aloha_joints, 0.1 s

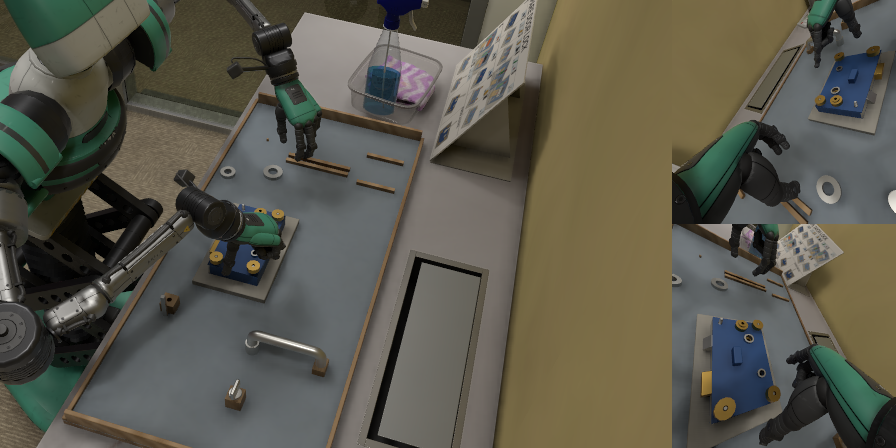R joints 79 57 -66 127 69 -64 17, 466 -75 839, 1 0 -100, 64 77 1, 71, tips 15 -12 123, 16 105 124, 6 44 75, -10 40 66, -21 39 59. L joints 47 89 -30 136 83 -56 13, 439 222 860, -1 -1 -100, -82 58 0, 48, tips 15 -16 125, 24 -78 125, 6 -78 125, -10 -40 66, -21 -39 60. Torso joints 146. Base. Camera 766 -883 1838, -13 68 -72, 96 27 8
[0.813, 1.549, -0.532, 2.368, 1.444, -0.969, 0.233, 0.50, 0.015, -0.016, 0.125, 0.024, -0.078, 0.125, 0.006, -0.078, 0.125, -0.010, -0.040, 0.066, -0.021, -0.039, 0.060, 1.372, 0.992, -1.144, 2.216, 1.207, -1.117, 0.303, 0.74, 0.015, -0.012, 0.123, 0.016, 0.105, 0.124, 0.006, 0.044, 0.075, -0.010, 0.040, 0.066, -0.021, 0.039, 0.059, 0.146, 0.000, 0.000, 0.000]

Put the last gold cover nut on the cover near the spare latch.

[0.813, 1.549, -0.532, 2.368, 1.444, -0.969, 0.233, 0.49, 0.015, -0.016, 0.125, 0.024, -0.078, 0.125, 0.006, -0.078, 0.125, -0.010, -0.040, 0.066, -0.021, -0.039, 0.060, 1.378, 0.984, -1.144, 2.220, 1.200, -1.127, 0.313, 0.65, 0.015, -0.004, 0.124, 0.015, 0.102, 0.125, 0.006, 0.044, 0.075, -0.010, 0.040, 0.066, -0.021, 0.039, 0.060, 0.146, 0.000, 0.000, 0.000]
